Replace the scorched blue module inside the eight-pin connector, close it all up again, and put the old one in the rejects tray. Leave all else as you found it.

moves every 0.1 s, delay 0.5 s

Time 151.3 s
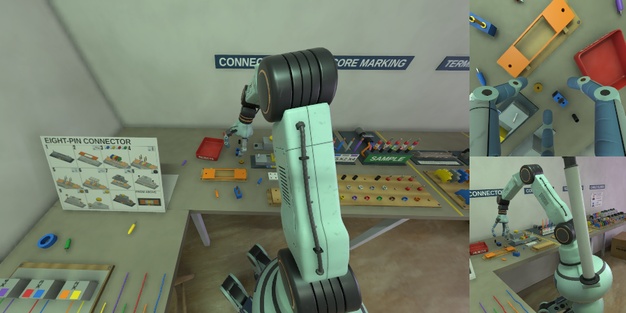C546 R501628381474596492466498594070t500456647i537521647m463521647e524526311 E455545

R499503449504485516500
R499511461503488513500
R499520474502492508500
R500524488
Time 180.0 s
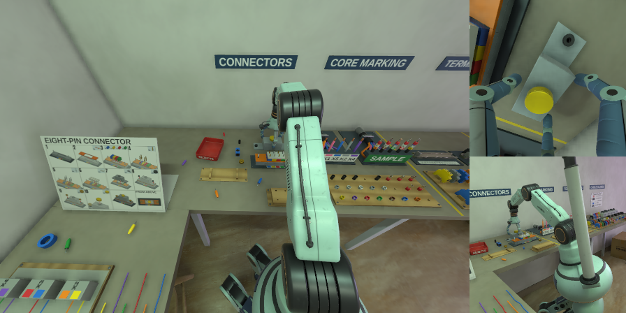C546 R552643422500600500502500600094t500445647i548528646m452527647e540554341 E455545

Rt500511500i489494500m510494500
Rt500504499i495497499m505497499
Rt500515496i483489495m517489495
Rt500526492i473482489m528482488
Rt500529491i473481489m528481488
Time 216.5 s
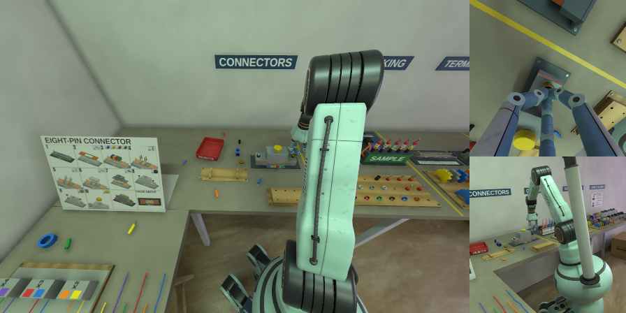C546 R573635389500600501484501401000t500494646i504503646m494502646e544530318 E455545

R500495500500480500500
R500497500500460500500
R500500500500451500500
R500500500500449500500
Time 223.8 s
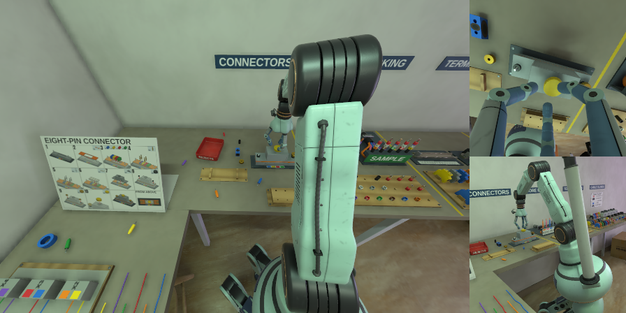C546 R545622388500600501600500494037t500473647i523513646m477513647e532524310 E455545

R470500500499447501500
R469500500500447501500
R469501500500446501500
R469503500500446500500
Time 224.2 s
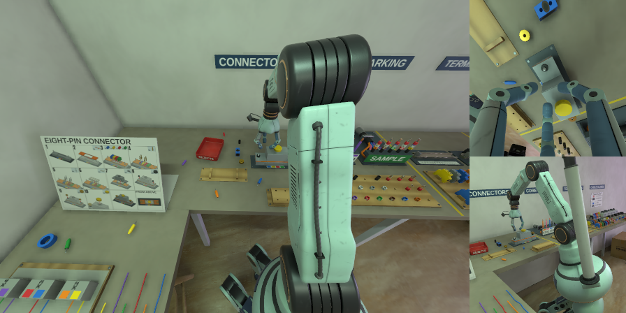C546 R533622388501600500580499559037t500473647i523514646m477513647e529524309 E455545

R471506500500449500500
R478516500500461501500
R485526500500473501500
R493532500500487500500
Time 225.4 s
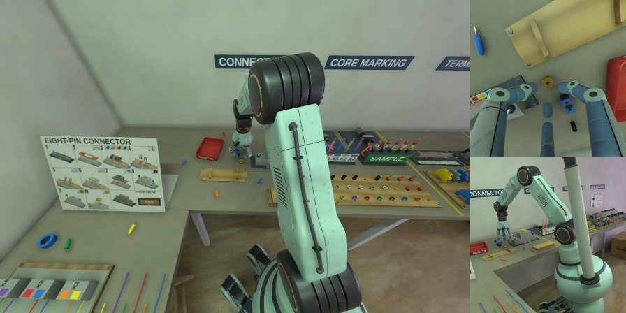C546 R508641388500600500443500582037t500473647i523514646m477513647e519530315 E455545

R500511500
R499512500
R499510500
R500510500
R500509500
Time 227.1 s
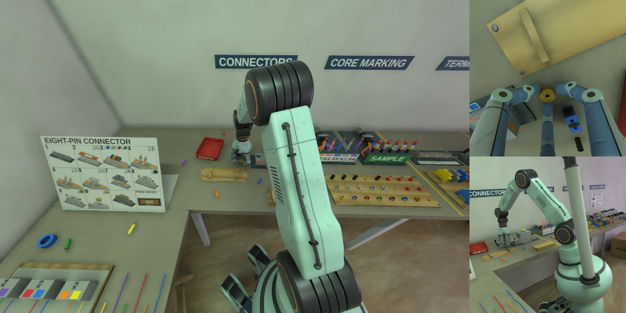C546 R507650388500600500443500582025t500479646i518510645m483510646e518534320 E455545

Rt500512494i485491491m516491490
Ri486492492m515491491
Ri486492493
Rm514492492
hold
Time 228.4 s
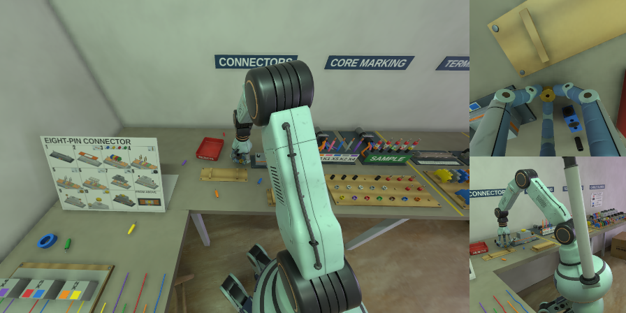C546 R507648388500600500443500582020t500482646i516509645m485509646e519533318 E455545

R540492503
R541499503499500500500
R535502503
R522507502
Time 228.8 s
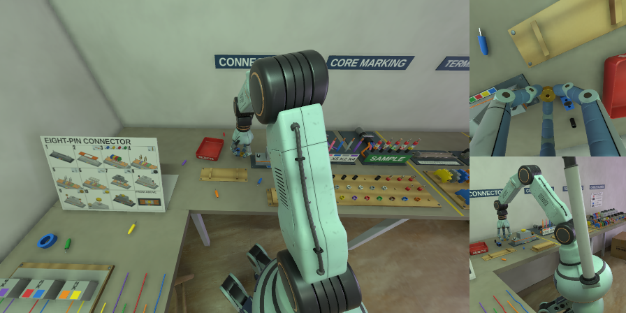C546 R508635388500600501443500582020t500482646i516509645m485509646e520529313 E455545

R511510500
R504507500
hold
hold
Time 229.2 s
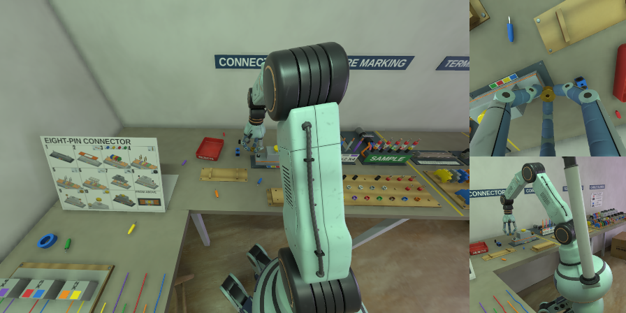C546 R523629389500600500443500582020t500482646i516509645m485509646e525526312 E455545

hold
R499504500
R499507500
R500508500
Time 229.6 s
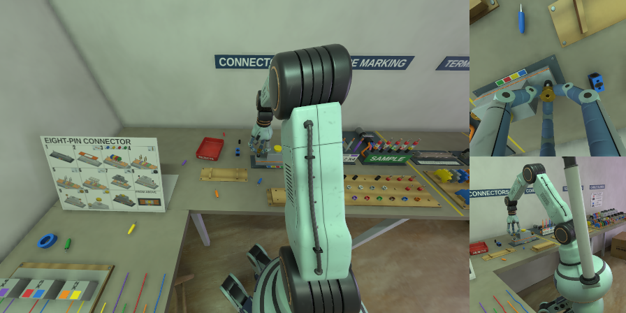C546 R529633389500600500443500582020t500482646i516509645m485509646e527527314 E455545

R500507499
R500507499
R500506500500502500500
R500504500500513500500
R500501500500524500500
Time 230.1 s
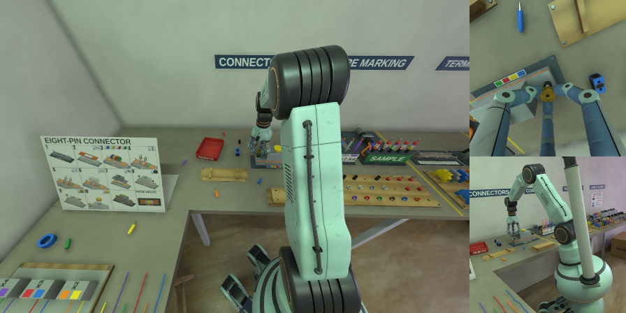C546 R529634389500600500443500582020t500482646i516509645m485509646e527528314 E455545

R500501500500518500500
R499501500500507500500
hold
hold
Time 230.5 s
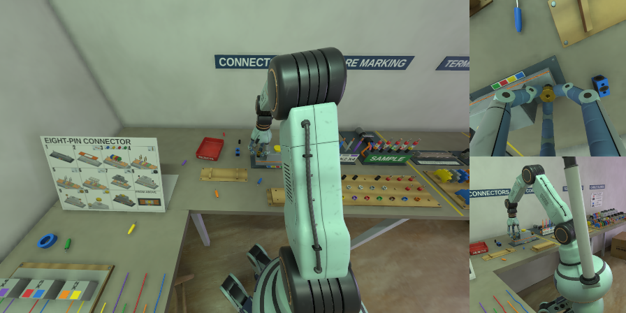C546 R529637389500600500444500583020t500482645i516509645m485509646e527529316 E455545

Rt500508497i490494495m511493495
Rt500503499i496498499m504498499
Rt500499500i501501500m499501500
Rt500498500i502501500m498501500
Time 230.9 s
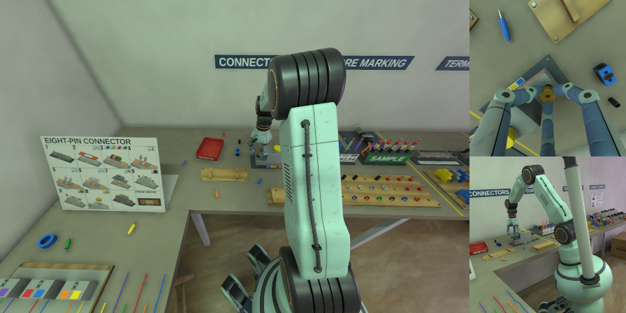C546 R529637389500600500465500594020t500482645i516509645m485509646e527529316 E455545

hold
R500501500
R500499500
R500492500
R500486500500497500500t500503501i498499501m503498501
R500488500500483500500
R500493499500467500500t500504500i497499501m504498500
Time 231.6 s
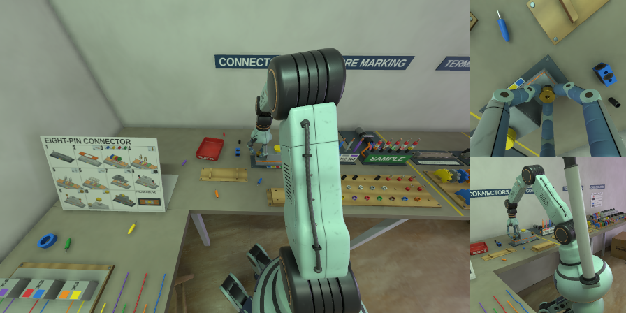C546 R529638389500600500465500594025t500479646i518510646m482510646e527529316 E455545

R500497500500457500500t500505500i496498500m505497500
R500499500500452500500t500505500i496498500m505497500
R500500500500450500500t500505500i496497500m505497500
R500500500500449500500t500505500i496497500m505497500
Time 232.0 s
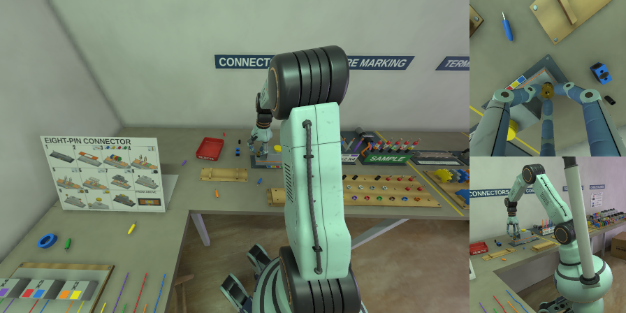C546 R529633389500600500455500589022t500481647i517510646m484509647e527528314 E455545

R500500500500449500500t500505500i496497500m505497500
R500500500499449500500t500505500i495498500m505497500
R500500500499449500500t500505500i495498500m505497499
R500500500500449501500t500505500i495498500
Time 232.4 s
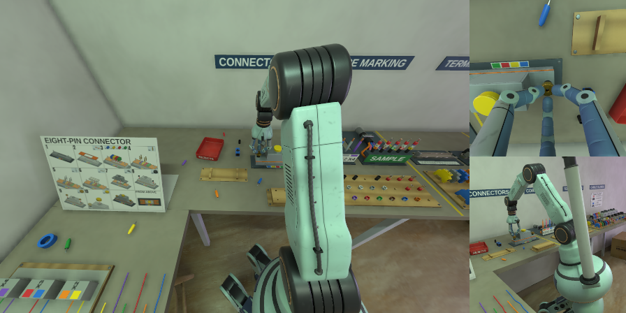C546 R529633389500600500408500540011t500487647i513507647m489506647e527527313 E455545

R500500500500449501500t500502499i498499499
R500500500500450500500t500505497i494496496m507495496
R500500500500454500500t500505497i494496496
R500500500500461500500
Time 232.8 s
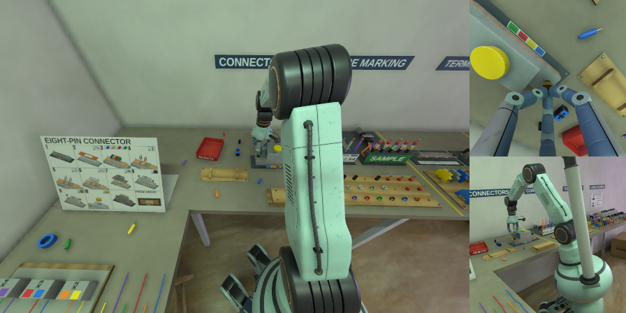C546 R529633389500600500406500465001t500492647i508505647m494504648e527527314 E455545

R500500500500476500500m507496496
R500501500
R500507500
R500512500500504500500
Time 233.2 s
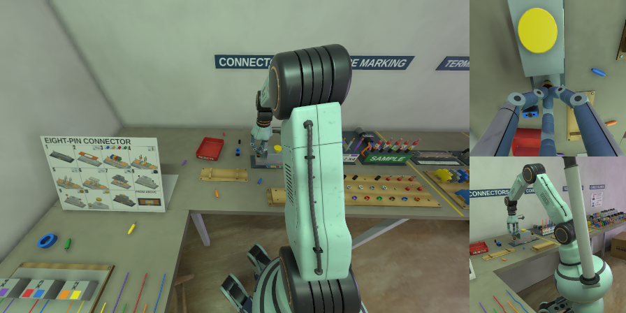C546 R529633389500600500447500415000t500493647i507504647m494504648e527527314 E455545

R500510500500523500500
R500510500500544500500t500512494i485492491m515490491
R500510499499554500500t500520489i476487483m524485482
R500510499499557500500t500523486i473485479m527483478
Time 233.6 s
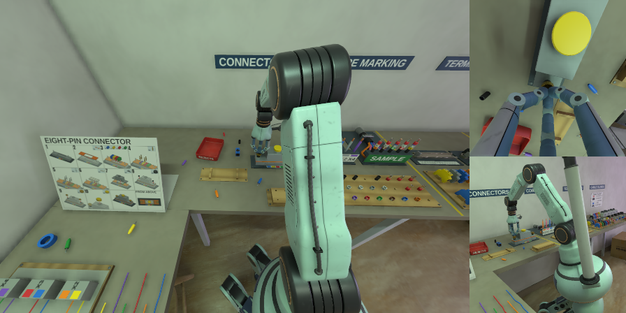C546 R529633389500600500473500404000t500493647i507504647m494504648e527527314 E455545

R501510499499557500500t500522486
R501509499499556500500
R500509499499556500500
R500509498499556500500
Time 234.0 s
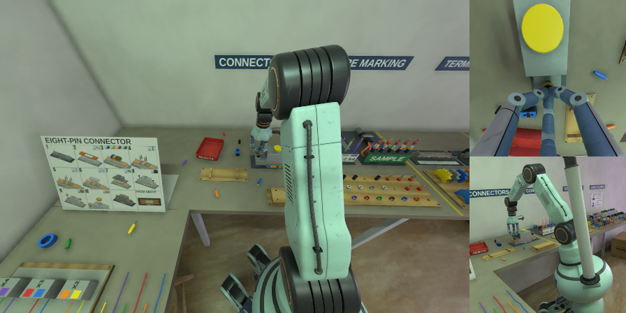C546 R529634390500600501428500431000t500494647i507503646m496504647e527528314 E455545

R500509498499557500500
R499509498499557500500
R499509498499557500500
R499509498499557501500
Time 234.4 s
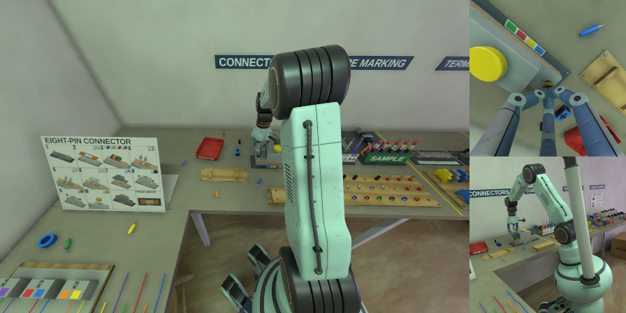C546 R529634390500600501400500496000t500495646i506503646m496504646e527528314 E455545

R499509499499556501500
R498509499499556501500
R498509499499556500500
R498509499499557500500
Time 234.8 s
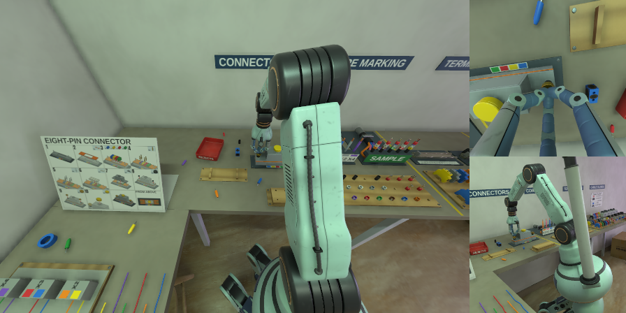C546 R529634390501600501438499578000t500495646i506503646m496504646e527528314 E455545

R498509500500557501500
R498509500500557501500
R498509500500557500500
R498509501500556500500
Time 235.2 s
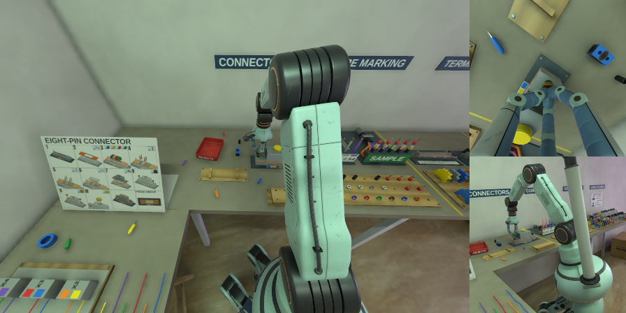C546 R529634390500600501506499600000t500495646i506503646m496504646e527528315 E455545

R498509501500557501500
R498509501500557501500
R498509502500557500500
R499509502500557500500
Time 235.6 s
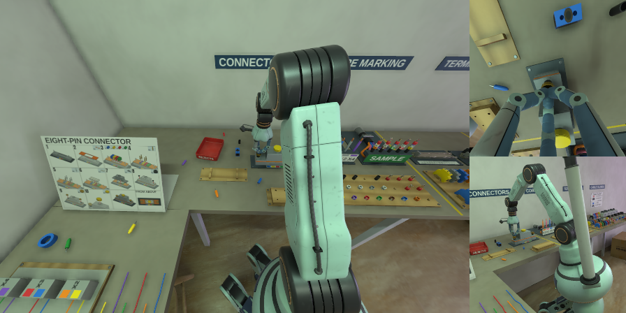C546 R529634389500600501578499563000t500495646i506503646m496504646e527528315 E455545

R499509502500557500500
R500509502500557500500
R500509501500557500500
R500509501500552499500
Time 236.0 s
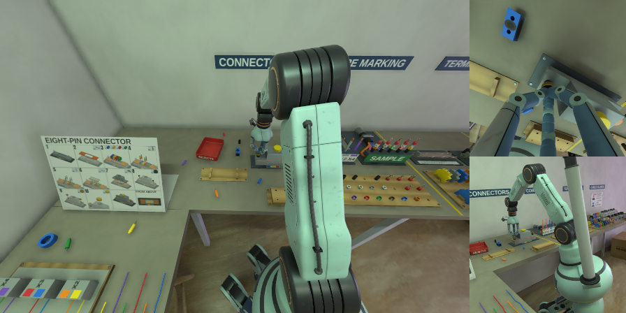C546 R529634389500600500599500485000t500495646i506503646m496504646e527528315 E455545

R500509501500534499500
R501508501500513500500
hold
hold
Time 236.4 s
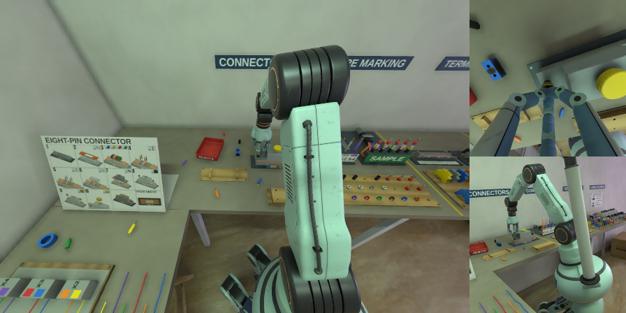C546 R529634389500600500547501411000t500495646i506503646m496504646e527528315 E455545

R501503501
R501498501499497499500
R501497501500477500500
R500498500500456500500i474485479
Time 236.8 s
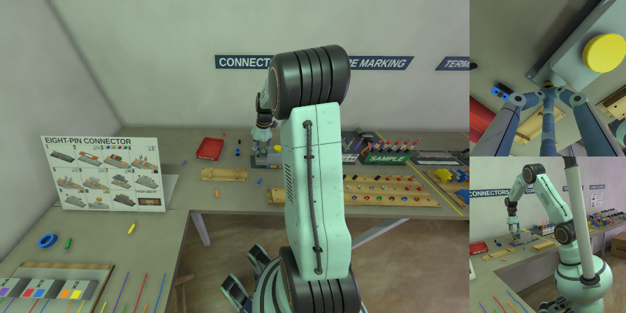C546 R529634389500600501518501402000t500495646i506503646m496504646e527528315 E455545

R500499499500447500500
R500500500500445500500
R500500500500445500500
R500500500500444500500
R500500500500444500500t500521486
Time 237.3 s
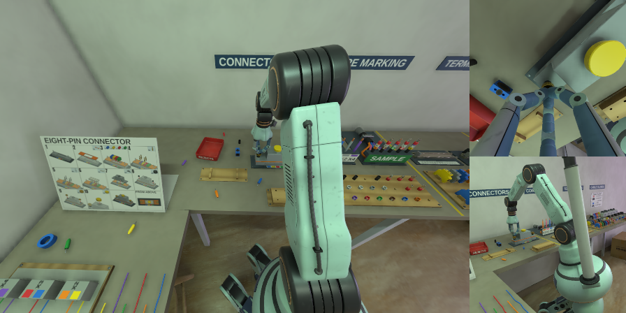C546 R529633389500600500532500405000t500495646i506503646m496504647e527527314 E455545

R500500500499444500500t500515491i481489486m520488485
R500500500499445500500t500508495i489493493m512492492
R500500500500444501500t500502498i497498498m504497497
R500500500500444501500t500502498i497498498m504498497
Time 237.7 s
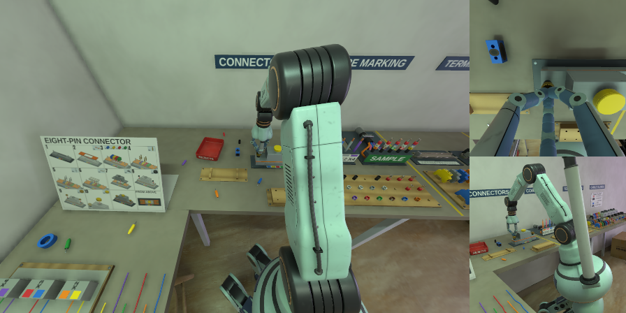C546 R529633389500600500595500467000t500495646i506503646m496504647e527527314 E455545

R500500500500444500500
R500500500500445500500t500503498
R500500500499445500500
R500500500499445500500
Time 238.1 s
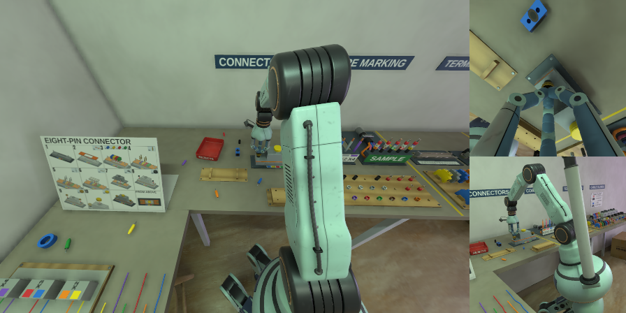C546 R529633389500600500588500548000t500493647i507503646m495504647e527527314 E455545

R500501500500444500500
R500501500500445501500
R500500500500444500500
R500500500500444500500
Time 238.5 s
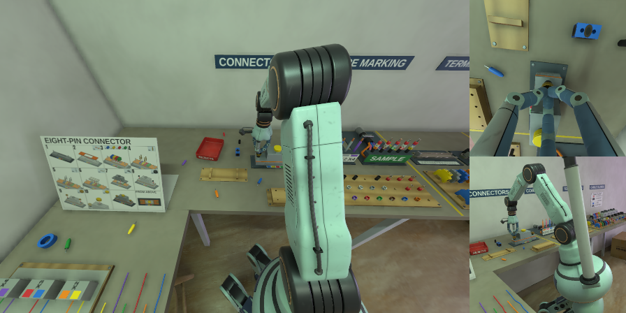C546 R529633389500600500533500595000t500492646i508503647m495504647e527527314 E455545

R500500500500444500500
R500500500500444500500
R500500500500444500500
R500500500499445500500
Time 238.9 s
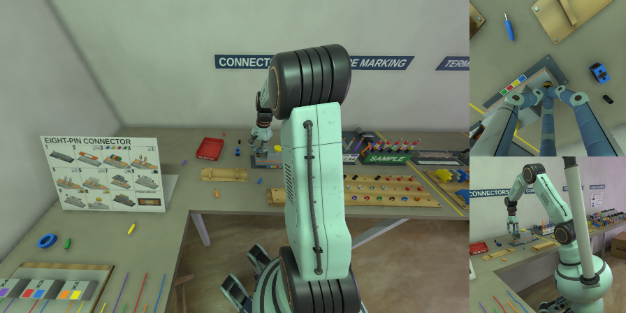C546 R529633389500600500453500588000t500492646i508503647m495504647e527527314 E455545

R500500500499444500500
R500500500500444500500
R500500500500444500500
R500500500500444500500
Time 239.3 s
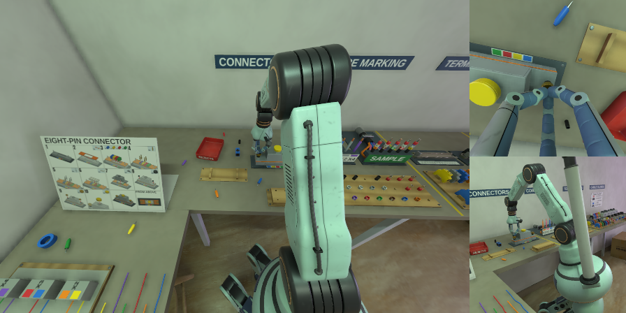C546 R529633389500600500403500524000t500492646i508503647m495504647e527527314 E455545

R500501500500449501500
R500507500500467501500
R500512500500492500500i497497498
R500510500500521499500
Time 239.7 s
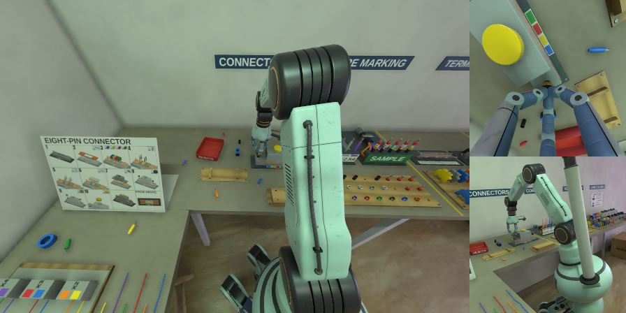C546 R529633389500600500423500436000t500492646i508503647m495504647e527527314 E455545

R500510500500544500500t500511495i487492492m514492492
R500510500499554500500t500519489i478487483m522487483
R500510499499557500500t500522487i474486480m526484479
R500510499499557500500
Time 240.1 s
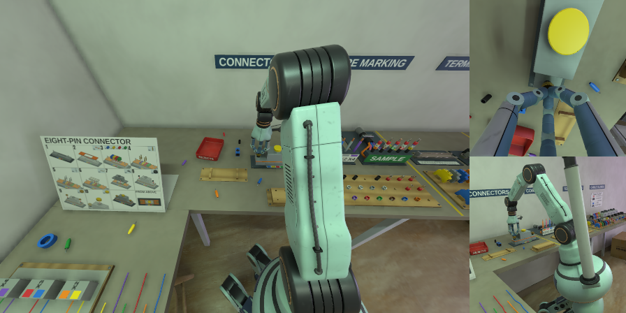C546 R529634389500600500472500404000t500492646i508503646m495504646e527528314 E455545

R500509498499557500500
R499509498499557500500
R499509498499557500500i474486481
R499509498499558501500t500521488m525483480
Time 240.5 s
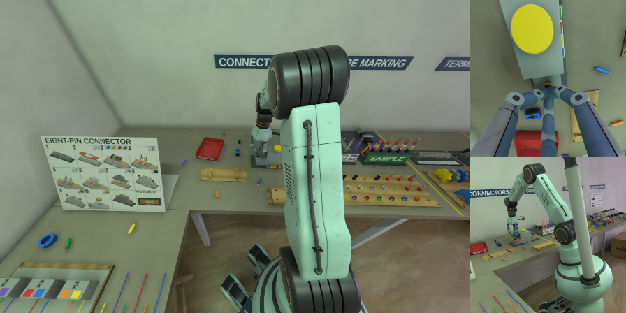C546 R529634390500600501421501438000t500494645i507502645m496504645e527528315 E455545

R498509498499557501500
R498509499499557500500i473487480
R498510499499557500500t500521487
R498510499500557500500m525483479
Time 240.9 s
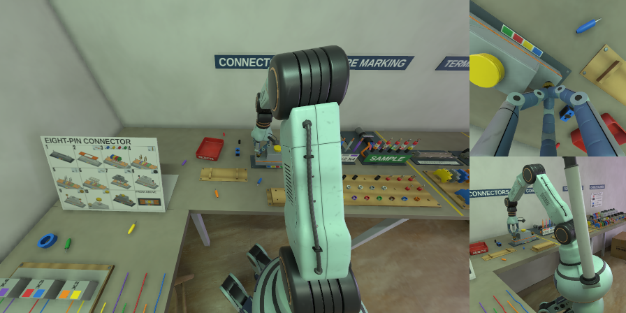C546 R529634390500600501400500506000t500494645i507502645m497504645e527528315 E455545

R498510499500557501500
R498509500500556501500
R498509500500557500500
R498509501500557500500
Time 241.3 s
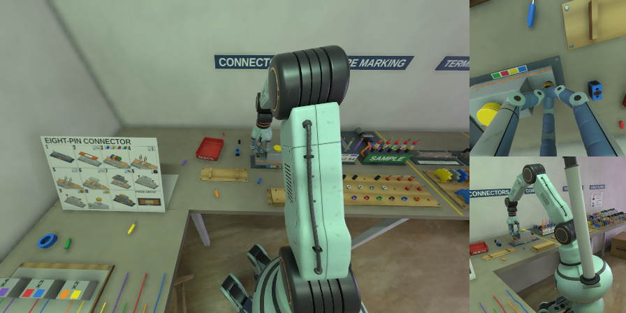C546 R529634390501600500446500584000t500494646i507502646m497504646e527528315 E455545

R498509501500557501500
R498509501500556501500
R498509501500557500500
R499509502500557500500
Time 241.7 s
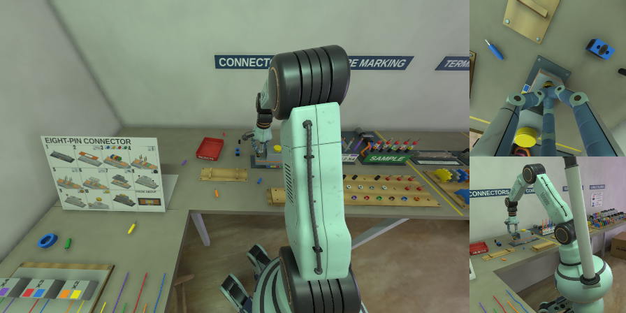C546 R529634389500600501526499597000t500494646i507502646m497504646e527528315 E455545

R499509502500557500500
R499509502500557500500
R500509502500558500500
R500509501500557500500
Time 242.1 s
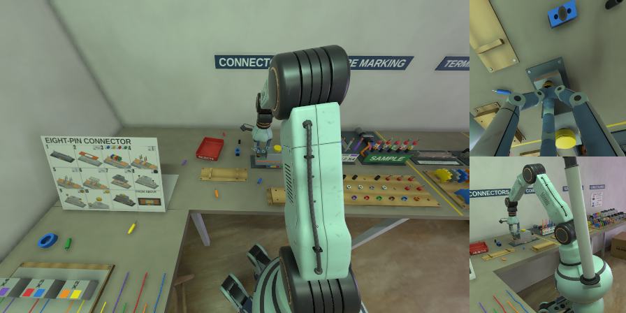C546 R529634389500600500583500555000t500495646i507502646m497504646e527528315 E455545

R500509501500557499500
R501509501499557499500
R501509501499553500500
R501509500500534500500
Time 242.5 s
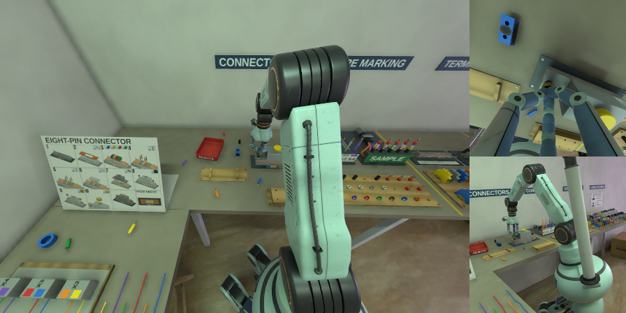C546 R529634389500600500597500475000t500495646i507502646m497504646e527528315 E455545

hold
R501509500499503499500
hold
R501509500499501500500
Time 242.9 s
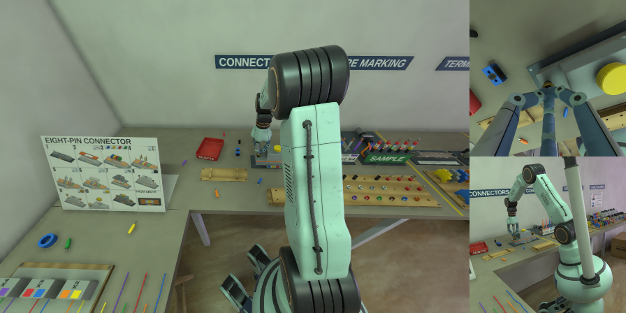C546 R529634389500600500547500412000t500495646i507502646m497504646e527528315 E455545

hold
hold
R501503500
R501497500499497500500
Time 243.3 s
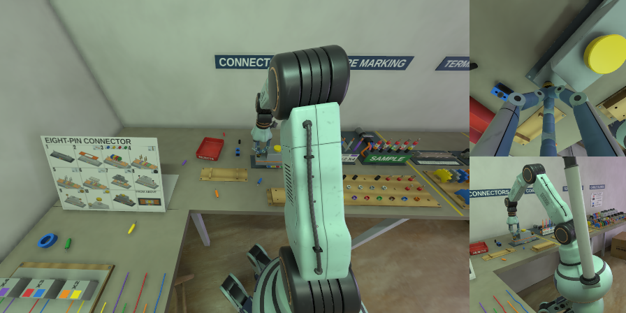C546 R529634390500600501519501402000t500495646i507502646m497504646e527528315 E455545

R501496500500478500500
R500498499500457500500i473486479m526483478
R500500499500447500500
R500500500500445500500
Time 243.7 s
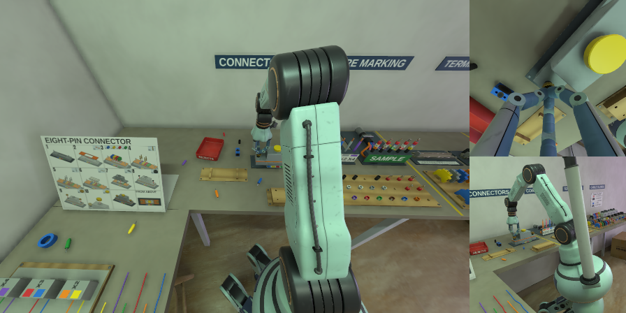C546 R529634390500600501519501402000t500495646i507502646m497504646e527528315 E455545

R500500500500444500500
R500500500500444500500
R500500500500445500500
R500500500500445500500t500519488i476488482m523485481
